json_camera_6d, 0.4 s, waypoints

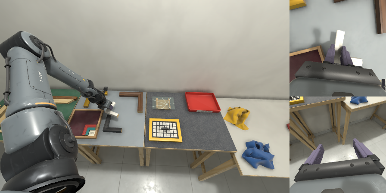R 301 652 470, 37 -24 90, 93 17 -33, 94. L -259 78 910, 14 39 91, 91 31 -27, 23. Base. Head 63 49. Camera 824, 0 -66 -75
{"right": {"position": [0.301, 0.652, 0.470], "rotation": [0.072, -0.957, -0.282, 0.928, 0.168, -0.333], "gripper": 0.094}, "left": {"position": [-0.259, 0.078, 0.910], "rotation": [0.391, -0.867, 0.308, 0.910, 0.313, -0.272], "gripper": 0.023}, "base": [0.000, 0.000, 0.000], "head": [1.098, 0.850]}

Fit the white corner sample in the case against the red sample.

{"right": {"position": [0.301, 0.652, 0.471], "rotation": [0.072, -0.957, -0.282, 0.927, 0.169, -0.334], "gripper": 0.094}, "left": {"position": [-0.306, 0.101, 0.891], "rotation": [0.752, -0.649, 0.111, 0.597, 0.600, -0.532], "gripper": 0.000}, "base": [0.000, 0.000, 0.000], "head": [1.097, 0.850]}
